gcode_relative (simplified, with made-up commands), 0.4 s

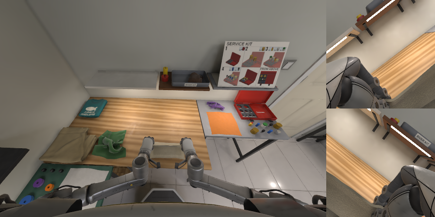R 449 -135 107, 41 1 -91, 91 3 41, 0, tips 17 41 135, 26 54 136, 6 54 137, -11 52 132. L 453 77 111, 40 -4 -91, -91 8 -41, 0, tips 17 -42 135, 26 -53 135, 6 -52 136, -11 -51 132. Base. Head 0 48. Camera 131 0 837, 67 0 -75, 0 -100 0

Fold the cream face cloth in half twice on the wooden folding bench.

T1 G91 G1 X-7.7 Y1.6 Z-14.1 A0.0 B-0.8 C0.0 S0.0
T2 G91 G1 X-8.7 Y1.3 Z-16.1 A0.0 B-0.7 C-0.1 S0.0
